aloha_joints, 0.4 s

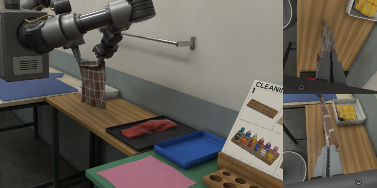R joints 118 43 -119 133 -24 -1 -95, 438 -78 309, 16 71 -68, 97 0 23, 2. L joints 115 31 -101 136 -69 0 105, 435 144 273, 24 -19 -95, 97 1 24, 2. Torso joints 745. Base. Camera -405 -1454 598, 60 75 -27, 79 -62 5
[2.009, 0.539, -1.757, 2.372, -1.204, 0.006, 1.833, 0.02, 2.067, 0.750, -2.071, 2.328, -0.413, -0.012, -1.663, 0.02, 0.745, 0.000, 0.000, 0.000]

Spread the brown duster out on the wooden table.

[2.008, 0.539, -1.759, 2.371, -1.208, 0.006, 1.830, 0.00, 2.068, 0.749, -2.072, 2.329, -0.415, -0.016, -1.662, 0.00, 0.745, 0.000, 0.000, 0.000]
